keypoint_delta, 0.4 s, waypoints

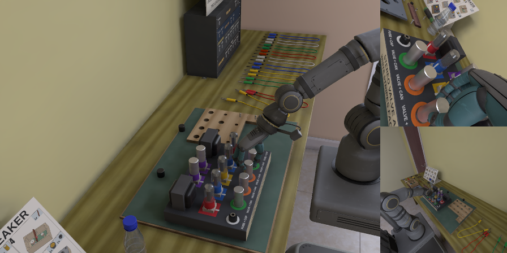R 129 680 812, -1 100 0, -97 -1 -24, 19, tips 13 23 104, 18 55 105, 3 55 105. Base. Camera 781, -3 55 83, 100 5 0

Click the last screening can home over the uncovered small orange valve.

R500498499505500502496500499t500499500i500501500m500502500 B500500500
